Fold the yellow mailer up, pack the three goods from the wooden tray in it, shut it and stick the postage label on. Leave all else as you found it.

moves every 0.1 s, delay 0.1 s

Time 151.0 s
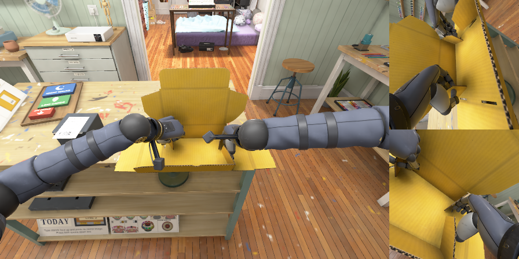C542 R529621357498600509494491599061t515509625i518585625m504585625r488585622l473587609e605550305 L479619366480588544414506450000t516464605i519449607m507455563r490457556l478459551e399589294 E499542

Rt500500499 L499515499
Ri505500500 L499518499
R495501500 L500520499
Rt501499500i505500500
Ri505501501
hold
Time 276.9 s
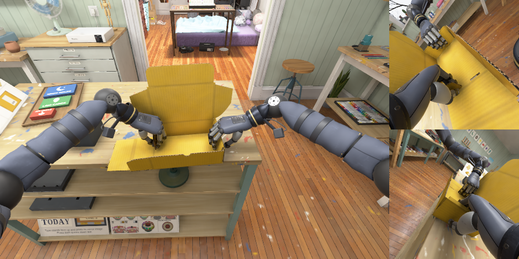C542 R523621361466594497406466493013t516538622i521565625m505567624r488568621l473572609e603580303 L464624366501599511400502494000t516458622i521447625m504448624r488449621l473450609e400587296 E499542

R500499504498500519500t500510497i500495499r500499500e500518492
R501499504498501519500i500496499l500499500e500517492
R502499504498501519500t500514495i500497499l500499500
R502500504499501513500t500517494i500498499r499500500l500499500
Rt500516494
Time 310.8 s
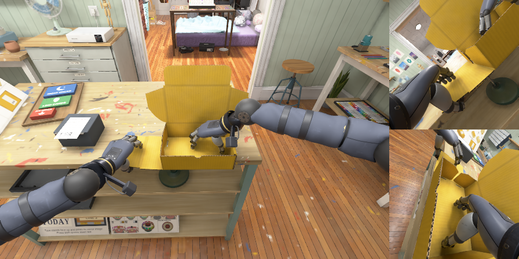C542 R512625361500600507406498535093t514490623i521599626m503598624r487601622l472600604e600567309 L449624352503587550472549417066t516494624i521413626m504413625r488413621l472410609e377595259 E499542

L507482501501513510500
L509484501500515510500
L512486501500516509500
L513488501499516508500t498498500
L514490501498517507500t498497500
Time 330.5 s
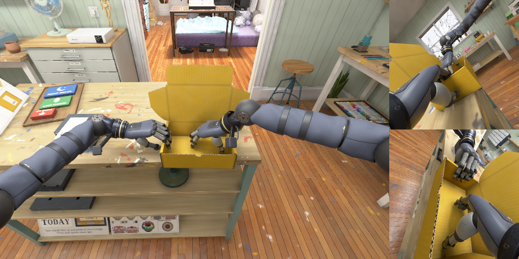C542 R512625362500600508407498536096t511489623i520601625m502599624r487601622l472600604e599568310 L474619359562579502421562499009t516462621i522436624m504440624r487437622l473424609e396594290 E499542

hold
R503521499496500499500t504506502i501496501m502499502r500497500l500498501 L498513503
R504519499496502499500t504513503i501493501m502496502r500495500l500496502 L498505503
R505517498495503499500t504529503i501485502m502492501 L498504503
R507516498496503499500t505546501i500476502m501486501r500495500l500496502
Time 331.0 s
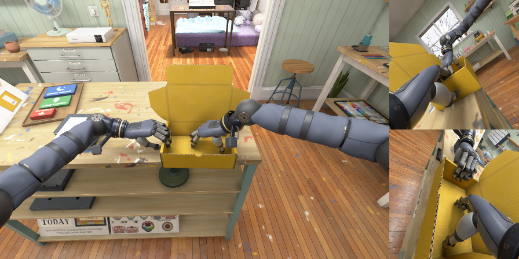C542 R512625362500600507407498537095t511490623i521600625m503599624r487598622l472599605e600567309 L474619358561579501421561499009t516462621i522437624m504440624r488437622l473424609e396593289 E499542

R507514498496503499500t506555497i499472501m500482501
R505513499496503499500t507552495i499474500m500487500r500496500l500497501
R503513500497503500500t507543491i500480498m500493499r500496500l500497501
R504512500498504501500t506526488i500483496m500492498
R508509498498504499500t501501497i501491498m500496499l500498501
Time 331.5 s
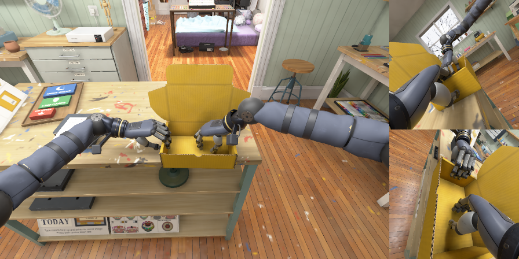C542 R514624360500600503410498543022t516543621i520577626m504582625r487592622l472593608e602566307 L474619358561579501421562498008t516462622i522438624m504440624r488438622l473424609e396593289 E499542

R508506498497503498500t499481505i500495499m500496501r500491500l500491502
R506503499497503498500t498460509i501511501m500506502r500495500l500496501
R505502503498503499500t498465506i501512500m500507501 L497505505
R501503515i501513500l500501500e493497505 L496505515
R497504527t499484501i500505500 L494505528499498497500
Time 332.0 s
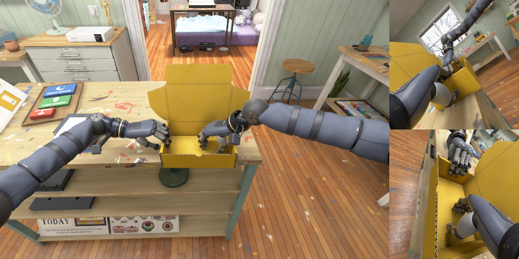C542 R516624360499600501412499548044t516522624i521581625m504582625r487585622l472587609e604566306 L474619358562579501421562498008t516462622i522438624m504440624r488438622l473425609e396593289 E499542

R495505534t499488500i500501500 L494505535i498520493
R496505535499499499500t499489500i500498500 L493505536500498497500
R496505535t499491500 L493505536
R496504532500499500500t499493500 L494505533
R497505521 L497505521499498498500
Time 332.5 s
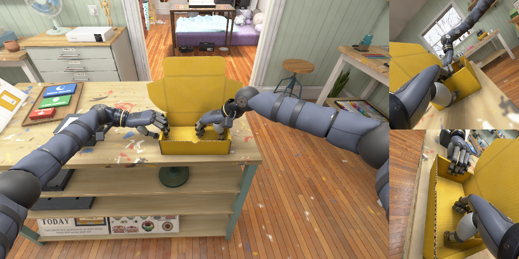C542 R514624376500600500412501548062t515507624i521585625m504585625r487585622l472587610e592567312 L471619373562578502422562497008t516463622i522438624m504440624r488438622l473425609e409590300 E499542

Rt500498500i500499500 L499505509
Rt501508500i500496500m500498500
Rt501516500i499493500m500497500 L499505502
Rt502522499i499491500m500495500
R499506501t502517499i500495500m500497500
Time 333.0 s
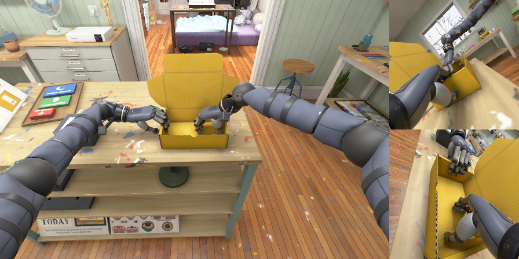C542 R513624381501600500412501547059t514508624i521581625m504583625r487585622l472587610e588568314 L470619378562579502421562496008t516463622i522438624m504440624r488438622l473425609e414587304 E499542

R499508502t501507499i500501500m500499500
R499509502t500498500i500504500m500502500
R499511501t500494500i500506500m500503500 L500504501t504468483i498519494m500506497r500505498l499502500
R499513501t500493501 Lt503474488i498515496m500504498r500504499
R500515501499499500500t500493501i500505501 Lt502483494i498510498m500502499r500503499l499501500
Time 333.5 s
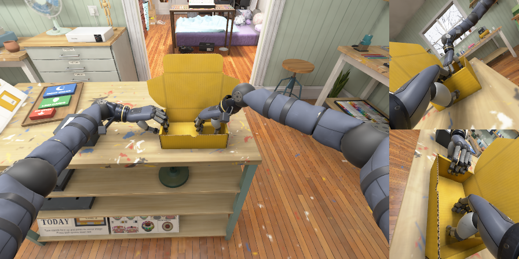C542 R513624381500600500412500547044t515520623i521577625m504581625r487585622l472587610e587569314 L470619379561579503421561496009t516463622i522438624m504440624r488438622l473425609e414587304 E499542

Rt500493501i500505501m500502501 Lt501494498i500504499m500501500r500501500l500501500
R501515500 L500504502t500500499i501501499m500499500r500499500l501499500
Rt500493501i500505500 L500503502t500501499i501500499m500498499r500498500l501498500
Lt500502500i500499500m500497500r500497500l500497500
hold
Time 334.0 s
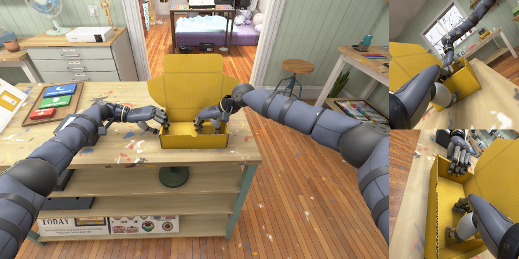C542 R512624382499600500411499547048t516518624i521578625m504582625r487585622l472587610e587569314 L470619379562578503422562496013t516465622i522435624m504439624r488436622l473423609e414588304 E499542

Lt500506501i500497500m500495500r500494500l500497500
L500502502500500499500t500509502i499495500m500495500r500495499
L500499502t499510503i499494501m500495501l500498500
L500484502t499505502i499495501r500499500e492491501
L500470503i499500501l500501500
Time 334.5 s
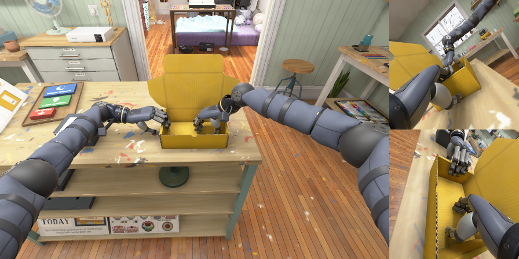C542 R512624382500600500412499547050t516517624i521582625m504581625r487585622l472587610e587569314 L470619378563577503423564496026t516472623i522430625m504433624r488430622l473420609e415588303 E499542

Rt499494500 L498467504500498500500i500504500l500503500
L495473505499496501500l500505500
L488481510498491502500l500506500
Rt500494501 L483487514498486503500t500499500r500502500l500504500
R502515499499500499500 L479491516499483503500t500495499i500502500m500501500l500506500
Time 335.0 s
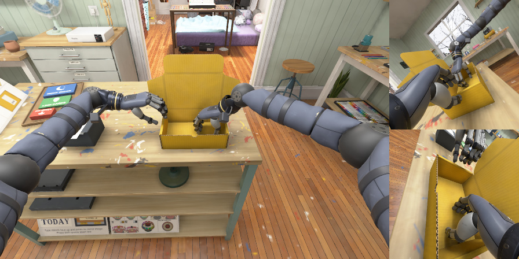C542 R512625382499600501412499547050t516516623i521582625m504581625r487585622l472587610e587569314 L468604380562578506422562490030t515476625i521430625m504431625r488430622l473424609e407582302 E499542

L477493517499482503500t500499500i500501500m499500500l500503500
L477494518498482504500t500495499i500503500m500502500l500503500
R503515499 L478494518498482504500t500498500i500503500m500504500r500503500l500504500e481489489
L479494518498482504500t501494498i500504499m500502499
L478494518498482504500t500499501i500503500m500503500r500504500
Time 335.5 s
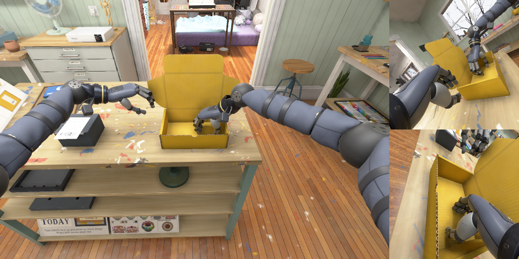C542 R512625382500600501412499547050t515516623i521582625m504581625r487585622l472587610e587569314 L455599389552583523426556463023t515471624i521433625m504433625r488432622l473430609e396579296 E499542

L479494518498482504500t500495499i500503499l500502500
L481495518499483504500t501486496i499508498m500504499r500505500l500505500
L489495516499487503500t500497500i500504500m500505500r500506500
L497497514499492502500i500501501r500506500l500505500
L505499514500495501500t499505503i500500502m500503501r500506500l500505500
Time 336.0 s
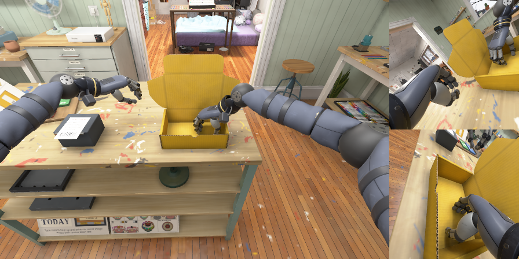C542 R512625382500600501412499547050t515517623i521582625m504581625r487585622l472587610e587569314 L444596397537586534438550440006t516460622i521441624m504438624r488439622l473436609e391573293 E499542

L510500514t500500501i500503500m500504500r500506500l500505500
L513500514t500497500i500505500m500505500r500506500l500505500
L516500514t500496500i500506500m500505500r500505500l500505500
L517501515t500496500m500505500l500505500
L515501514t500496500i500505500m500505500e514494511
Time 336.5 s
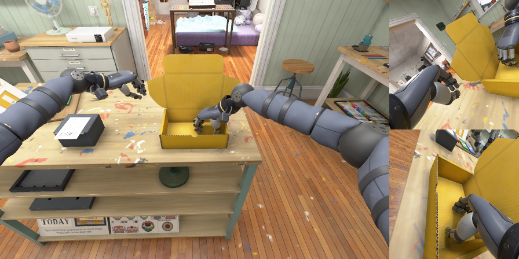C542 R512625382500600501412499547050t516517623i521582625m504581625r487585622l472587610e587569314 L449594404535587535440550438003t515463624i521444626m504445625r488448622l473444609e397571298 E499542

L509501509t500496500e508495507
L503501505500499500500t500494498i500505498m500502499
Lt502478491i499514495m501506497
L500502502t503472487i498516493m501508496
L501502500t502482493i498512495m500505498
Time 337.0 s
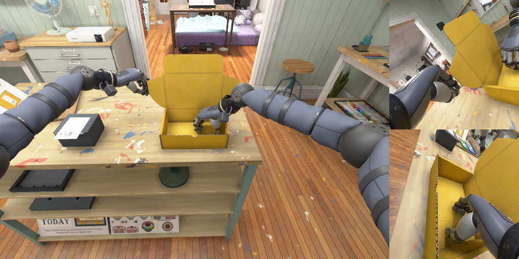C542 R512625382500600501412499547050t516517623i521582625m504581625r487585622l472587610e587569314 L453594407535587536440550437000t515457623i522449626m504450625r488449622l473447609e401570301 E499542

L504502493499499500500t501495499i497504498m500501500
L508502484t501501501i496500500m500501500
L510501479500499500500t501502500i499501500m500501500
L512501478500499500500m499500500
L514501479500497501500t501501499i501502499
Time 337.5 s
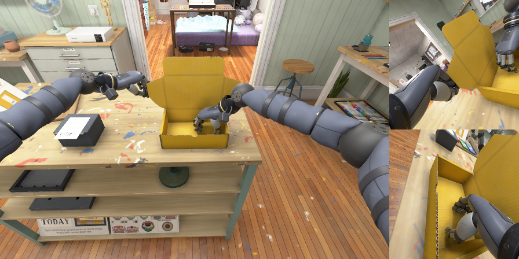C542 R512625382500600501412499547050t516516623i521582625m504581625r487585622l472587610e587569314 L456594401534587536441550436000t513455623i521448626m504450626r488449622l473447609e395569297 E499542

L516502482499494501500t501499499i500503499m500501499r500504500l500504500
L515503486500492500500t503483493i499510496m501504498r500502500l500503500
L514503490501491498500t506468483i498517491m501509495r500499499l500499500
L514503492502491498500t508461475i497521488m501511494
L516503493502491498500t507468481i498518490m502510494
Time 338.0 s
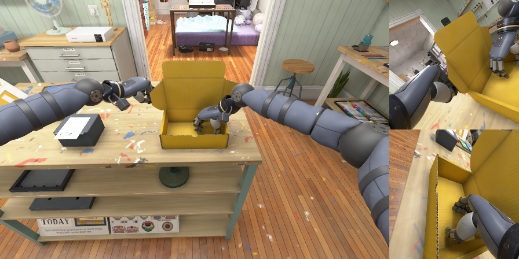C542 R512625382500600501412499547050t516516623i521582625m504581625r487585622l472587610e587569314 L463594392530586541449551430000t512454622i521452625m503450625r488451622l473450609e388561292 E499542

L519503495503488498500t510466477i498520488m504512493
L521502498505485498500t509467478
L522502502506483498500t508474485i498515492m503510495
L522502505506483497500t506480489i499511495m503509496
L522502509506482498500t504486493i499508497m503507497
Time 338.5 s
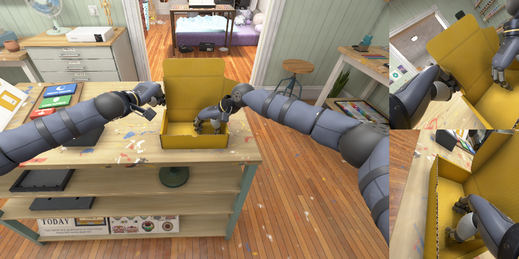C542 R512625382500600501412499547050t515516623i521582625m504581625r487585622l472587610e587569314 L472595389523582553469558425000t512448620i521455623m502449625r488449621l473447609e392575293 E499542

L520503514506482499500t503491495i501506498m501506497
L518503518505482499500t502499498i503501500m501504498
L515504521504484499500t500505500i501497501m500502499
L510503521502490500500t499505501i500496502
L505503519501495500500t499504501
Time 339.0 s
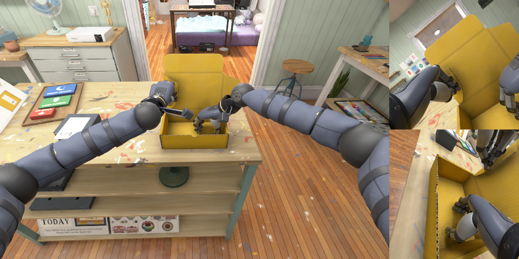C542 R512625382500600501412499547050t515517623i521582625m504581625r487585622l472587610e587569314 L481594395507575566494566425000t513451620i523454624m503449625r488449621l473447609e409587301 E499542

L501502513500498500500i501496501
L500503507
Lt499504500
Li502496501
Lt498504500m500500501
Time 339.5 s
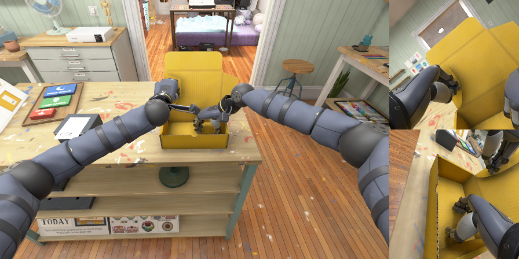C542 R512625382500600501412499547050t515517623i521582625m504581625r487585622l472587610e587569314 L482594400504575567497567426000t513452620i523453624m503450625r488449621l473447609e414588303 E499542

Li502496502
hold
Lt498503501m500499500
L501502503m500499500
hold
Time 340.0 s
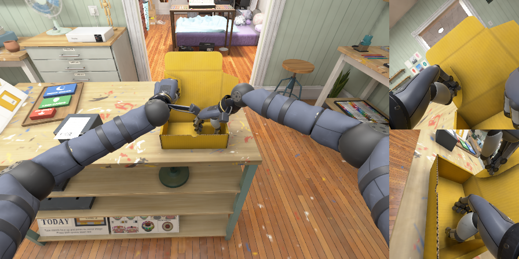C542 R512625382500600501412499547050t515517623i521582625m504581625r487585622l472587610e587569314 L482595400504575566497567425000t513454620i524452625m503450625r488449621l473447609e414588303 E499542

hold
L500502501500501500500
L495502493499505500500
L490502484497509501500
L485501482496513501500i501497501
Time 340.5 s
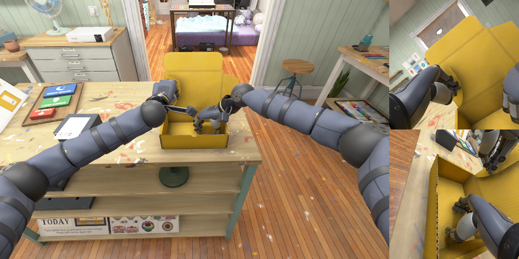C542 R512625382500600501412499547050t516517623i521582625m504581625r487585622l472587610e587569314 L480595397507575566493566425000t513454620i525451625m503450625r488449621l473447609e411588302 E499542

L481501485495516501500
L478501489494518502500
L476501492493518502500i500499500
L472501494493517502500
R502512499 L470500494493516502500
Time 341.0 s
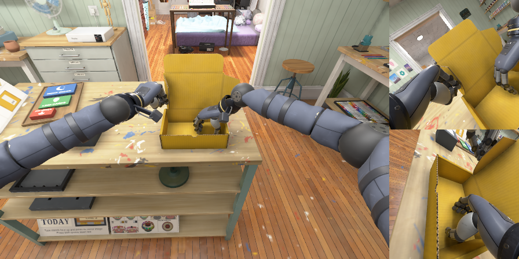C542 R512625382500600501412499547050t516517623i521582625m504581625r487585622l472587610e587569314 L470595389522581554469558425000t513454620i525449626m503450625r488449621l473447609e393579293 E499542

R502493500e502492500 L476499491494511502500i499501500e478463487
R502472501499499500500e503481501 L484498487495505502500t497502501e484474488
R501452502t500496500i500501500m500502500 L494499480495502503500i498502500e489489489
R502447499t499500500i500499500m500499500r500498500l500498500 L499498475495499503500e492495491
R508457498502501502500t500501500 L503498475495498503500t498505501i499499500m500498500r500497501l500498500
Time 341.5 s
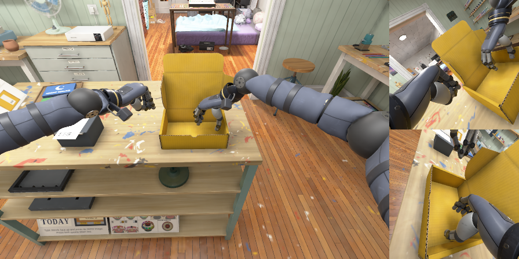C542 R513611381500600500411500546059t515510624i521583625m504584625r487585622l472587610e588563313 L462594380525587542456549424000t512455620i524450626m503449626r488449621l473447609e382565284 E499542

R515472498503502504500t500504500i500496500m500496500r500496500l500498500 L507499478495498504500t498509501i500496501m500495500r500495501l500495500
R522485498503504506500t500508500i500496500m500498500l500497500 L513500482495499506500t498517501i500487501m499489500r500488500l500491500
R525492496504504507500t500503500m500497500r500497500l500498500 L519501485496500508500t500509501i500490501m501493500r500493500l500493500
R525495495504505507500t500507499i500496500m500497499r500496500l500496499 L525503489496502510500t501511502i500486501m501489500r500491500l501492500
R525496494504505506500t501517497i500490499m500493499r500494500l500495499 L531504493496503511500t502504501i499495499m501495499l500494500
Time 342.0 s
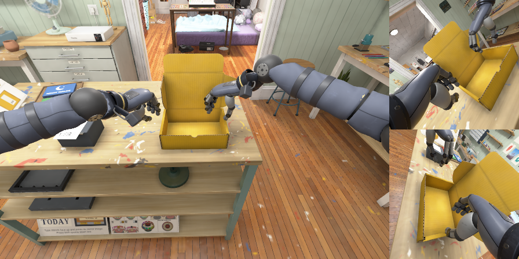C542 R522599380491599506414489550049t515516624i520579625m504580626r487580622l472582610e599559309 L468594369515592535453538420014t511469622i523439627m503440626r488439622l473438609e382563285 E499542

R525497495504504506500t500501500i500499500m500499500 L534504496497503512500t502507501i499494499m500492500r500492500l500491500
R525497496504504507500t501511498i500493499m500496499r500495500l500495500 L535505497497504512500t502502501i499499499m500497500r500497500l499496500e530489527
R525497496504505507500t499495502i501499501m500498501 L534505499497506512500t502506501i499494500m500494500r500494500l500493500
R525496496504505507500t500503500i500498500m500499500r500496500l500496500 L530505502497508511500
R525498499504505507500t501515496i500491498m500495499r500497500l500497500 L524507507497512510500t501505501i499494500m500494500r500494500l500494500
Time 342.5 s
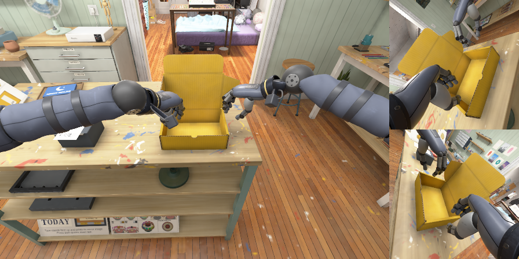C542 R535598378480597515422474557033t516525624i521571625m504574625r487573622l472575609e613562298 L485598368497596528440521423031t514477624i522431626m503430625r488430622l473428609e397559299 E499542

R524497504505504507500t500502500i500496500m500495500r500495500l500495500 L519508512497515508500m500497500
R524497514505504506500 L514508514497517506500t501504500i500496499m500496500r500496500l500496500
R524497524505505506500t499495503i500500502m500497501r500495500l500495500 L510508515497518505500r500497500
R524497534505505507500i500497500m500496500 L508509517497518504500t501503500i500497500m501497500r500497500l500497500
R523498539505504507500t500502500i500495500m500495500r500494500l500495500e488510512 L508511517497518504500t500503500i500496500m501497500r500496500l500497500
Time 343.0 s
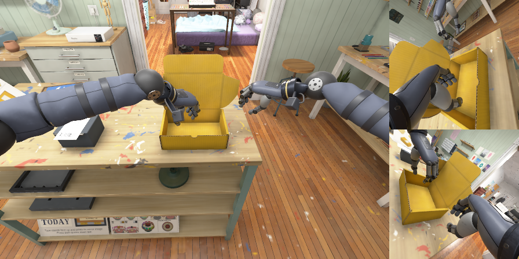C542 R548596386470592526431460560025t515528624i521567626m504569625r487566622l472568609e619567292 L493602375492597524418507443043t515482624i521425625m503424625r488424622l473422609e408557306 E499542

R516499536505503505500t500504500i500494500m500495500r500494500l500495500 L508516517498517504500t500503500m500497500l500497500
R508498530504503504500t500504500m500495500r500494500l500495500 L507523515498516504500m500498500
R498497523503502503500t500504500i500495500m500495500r500494500l500495500 L504535510498511503500e516518504
R491498517t500504500i500494500m500495500r500494500l500495500 L502545505500506501500e509521501
R487498514501501500500t500504500i500494500m500495500r500494500l501495500 L500542501
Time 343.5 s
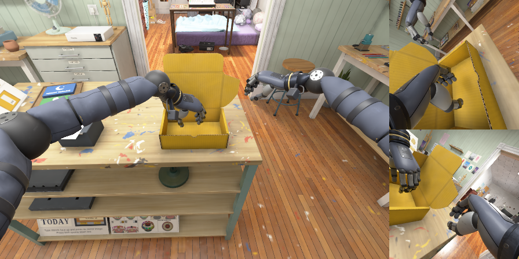C542 R552594403463587533437450560012t515533624i521559626m504561625r487558622l472561609e611571299 L496614382492597522406500466049t515485624i521421625m504421625r488421622l473419609e419562311 E499542

R485498513t500504500i500494500m500495500r500494500l501495500 L500532500
R484498512t500505500i500494500m500495500l500495500 L500523500
R485498510t499505500m500495500l500496500 L499521499
R490501508t499505500m500495500 L497521499i501497501
Rt500504499i500497499m500499500 L497521500t502500501i501496501
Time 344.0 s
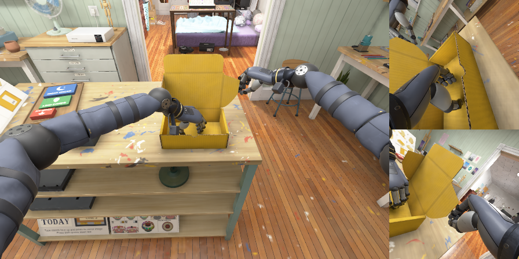C542 R545592409463586534438450560000t515539625i521551626m504553625r487551622l472554609e603570306 L497624383494597524406502467048t513486624i520424624m504421625r488421622l473419609e421570312 E499542

Rt502519493i499490496m500495498
Rt503522490i499488494m500494497 Lt503500501i502495502
Rt502514494i499492496m500497498 Li503494502
Rt501503499i499496499m501500500 Lt504500501
Rt501500500i500497499m500501500 Li503492501
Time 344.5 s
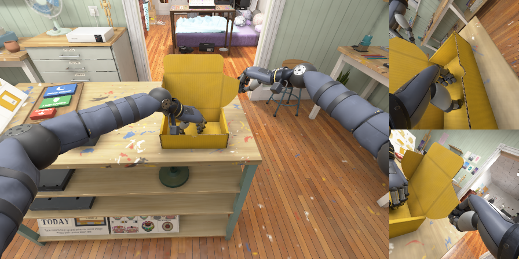C542 R544592410463587534438450560000t514545623i521552626m504550625r487551622l472553609e602570307 L497624383494597525406502467048t513486624i520424625m504421625r488421622l473419609e421570312 E499542

R501503504i500497499 L497522500497500503500i503492501
Rm500499500 Lt504501501i503492501
Rt501503499 Li503492501
Li503491501
Rt501503499 Lt504502500
Li503490501
Ri500501500
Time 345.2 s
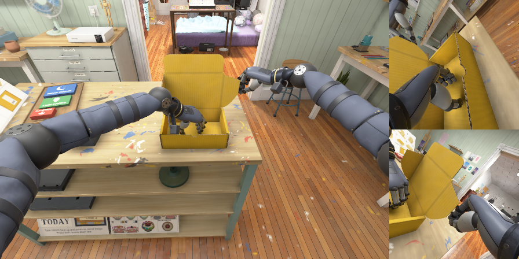C542 R544592410463587534438450560000t514540624i521549625m504550625r487551622l472553609e602570307 L497624383493597524406502467048t514485625i521423625m504421625r488421622l473419609e421570312 E499542

Rt501503498 Lt505502500i503489501
hold
R499503499 Li503488501
R495503490 Lt505503501
R492503483e518494488
R490504479t501504499i501502500e518494488 Li503487501
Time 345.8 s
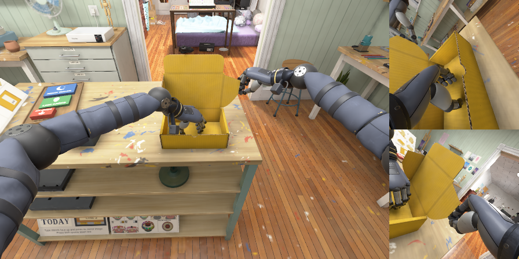C542 R544592407464587535438450560000t514539623i521548625m504550625r487551622l472553609e605570305 L497624383494597524406502467048t515485624i521423625m504421625r488421622l473419609e421570311 E499542

R486504479499501500500i501503501 Lt505503500
R481503480499503499500 Li503485501
R480504484499506499500 L497522499i503485501
R484504489500509500500t501504499 Li503484501
R488505492501510501500e507491494 L499522499
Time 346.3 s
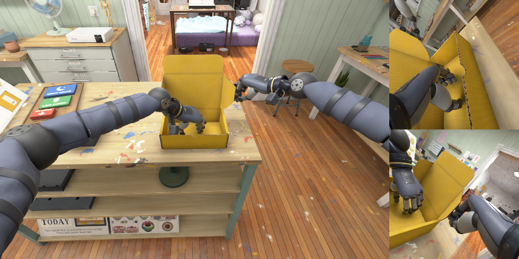C542 R538593395466587536441450563000t513539624i522548625m504550625r487551622l473553609e614565299 L497624384494597524406503467048t515485624i521423625m504421625r488421622l473419609e420570312 E499542

R488504493502510502500e503503497 Li503485500
R484504495503510502500e499517499 Lt504504501i503485500
R482503497503512503500e493532501 Lt504505501
R481503499504514503500 Li503484500
R480503502505516503500
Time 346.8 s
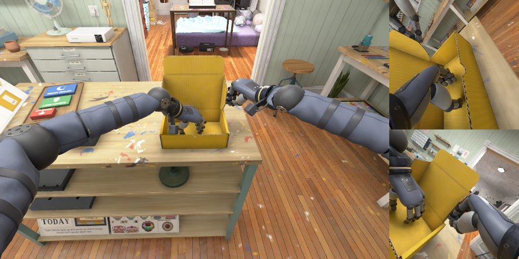C542 R531593390471584546456445571000t513540623i522548625m504550625r487551622l473553609e614570298 L497624383494597524406502467048t515484624i521422625m504421625r488421622l473419609e420570311 E499542

R478503506506517503500
R478503511506518502500 Lt504506501
R480503515506518502500 Li503483500
R482504519505518502500
R486504521503514501500 Lt504507500
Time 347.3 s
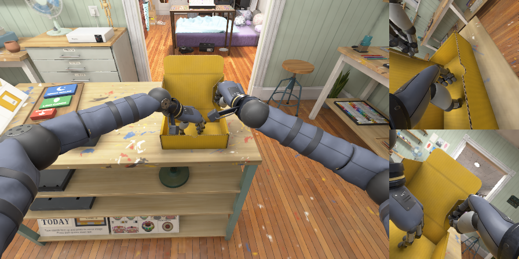C542 R520593393484576563482435574000t513540624i522548625m504550625r487551622l473553609e601587303 L497624383494597524406502467048t515484625i521422625m504421625r488421622l473419609e421570312 E499542

R491504522501508500500 Li502483499
R497504519 Li502482499
R500504512
Lt505507501
Li503489500
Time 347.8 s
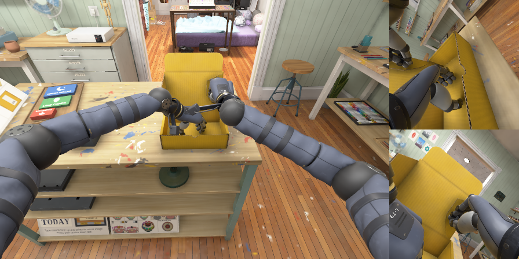C542 R516593400491574567492433574000t513540623i522549625m504550625r487551622l473553609e589590307 L497624383493597524406502467051t514485624i521416625m504421625r488421622l473419609e421570312 E499542

hold
Lt503500501i501499501
R500503504 Lt502492499i500506500m500502499
Re501496502 Lt502486498i500510500m500503499
Lt502483498i500511500m500504500
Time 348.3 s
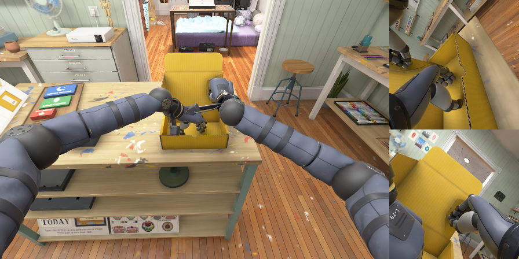C542 R516593400492574567492433574000t513540623i522549625m504550625r487551622l473553609e589590307 L497624383493597524406502467052t513486624i520415625m504422625r488421622l473419609e421570312 E499542

Lt503484498i501510500m500502500
Lt503493499m500499500
Lt503501500
Lt502504501i501507500m500498500
Lt502506501
